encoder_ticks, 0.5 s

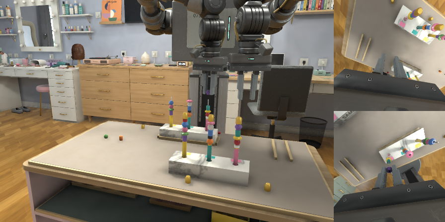R joints 106 -1 -108 106 -68 11 41, 427 2 201, -1 0 -100, -40 -92 1, 16. L joints 108 10 -118 86 -67 20 -9, 568 111 216, 0 0 -100, 9 -100 0, 24. Torso joints 683. Base. Camera 1315 2 355, -95 -16 -25, -17 99 0
3257,2031,822,3260,1272,2173,2513,16,3281,2156,706,3027,1289,2273,1948,24,683,0,0,2048

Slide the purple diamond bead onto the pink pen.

3235,2027,807,3247,1279,2153,2502,13,3282,2157,707,3028,1289,2272,1949,24,683,0,0,2048
